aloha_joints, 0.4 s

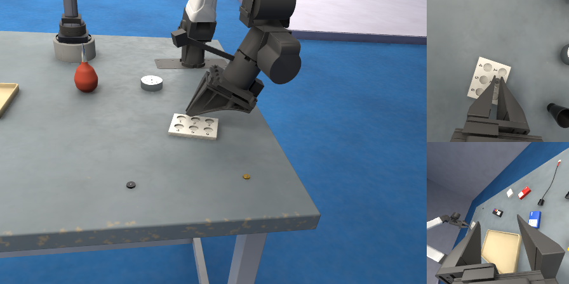R joints -63 -1 145 67 17 100, 295 -376 131, 79 56 -25, 30 -70 -65, 75. L joints -6 20 110 56 65 70, 373 225 32, -4 -43 -90, -98 20 -5, 11. Camera 965 72 361, -79 27 -55, 26 96 10
[-0.112, 0.357, 1.911, 0.974, 1.137, 1.226, 0.14, -1.102, -0.012, 2.529, 1.161, 0.294, 1.748, 1.00]

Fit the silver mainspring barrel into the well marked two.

[-0.137, 0.357, 1.920, 0.974, 1.137, 1.206, 0.11, -1.102, -0.012, 2.529, 1.161, 0.294, 1.748, 1.00]
